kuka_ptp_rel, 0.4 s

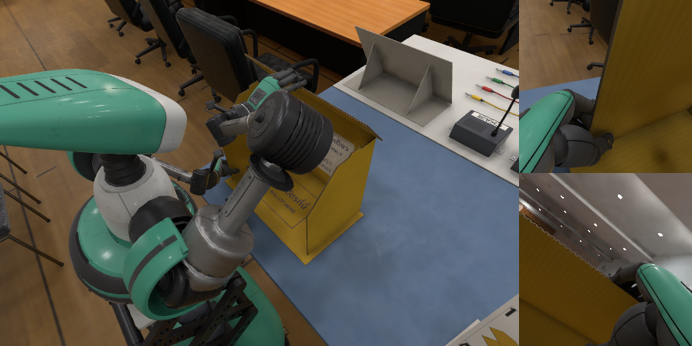R joints 143 9 -118 125 -148 94 -54, 492 51 398, 83 1 -56, 56 1 83, 67, tips 15 6 124, 21 88 125, 4 88 125, -12 88 122, -28 94 107. L joints 7 52 -55 138 -24 -100 163, 356 205 46, 69 -18 -70, -13 -98 13, 0, tips 17 -53 121, 21 -67 124, 3 -67 125, -12 -67 121, -27 -87 110. Torso joints 238. Base. Camera 66 -498 909, 31 57 -76, 80 -59 -12

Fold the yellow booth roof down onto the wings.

R: PTP_REL {A1 -3.40, A2 -4.58, A3 -1.35, A4 3.75, A5 -0.74, A6 7.48, A7 5.82}
R: GRIP(66.2)
R: SET_index({index_x -0.1, index_y 0.1, index_z -0.2})
R: SET_little({little_x 0.4, little_y -3.8, little_z 0.2})
